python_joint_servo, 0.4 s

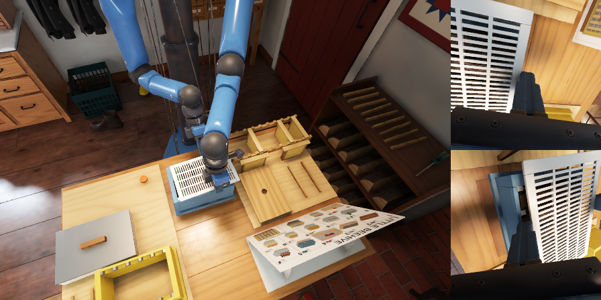R joints -26 -7 117 -12 -84 112, 463 -79 174, 48 1 -88, 87 3 48, 0. L joints -30 43 51 -5 -86 -58, 630 -77 178, 16 1 -99, 99 3 16, 0. Torso joints 774. Base. Camera 937 -199 921, -51 23 -83, 36 93 4
right.servo_j([-0.454, -0.115, 2.042, -0.204, -1.465, 1.962])
right.gripper.move(0.000)
left.servo_j([-0.520, 0.748, 0.882, -0.088, -1.496, -1.017])
left.gripper.move(0.000)
torso.move(0.774)
base.move(0.000, 0.000, 0.000)

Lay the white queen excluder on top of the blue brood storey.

right.servo_j([-0.455, -0.140, 2.040, -0.241, -1.454, 2.038])
left.servo_j([-0.557, 0.769, 0.816, -0.073, -1.449, -1.059])
